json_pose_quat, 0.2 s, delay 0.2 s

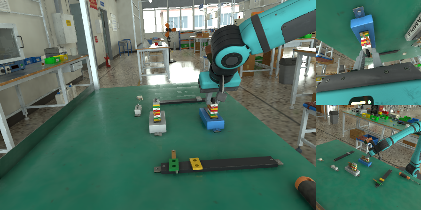R 661 -284 87, 12 -59 -80, 98 20 0, 21. Base. Camera 714 396 314, 18 -93 -33, -98 -17 -6
{"arm": {"position": [0.661, -0.284, 0.087], "rotation": [0.244, 0.601, 0.734, -0.202], "gripper": 0.021}, "base": [0.000, 0.000, 0.000]}

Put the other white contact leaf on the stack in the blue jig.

{"arm": {"position": [0.661, -0.285, 0.086], "rotation": [0.244, 0.604, 0.731, -0.202], "gripper": 0.032}}
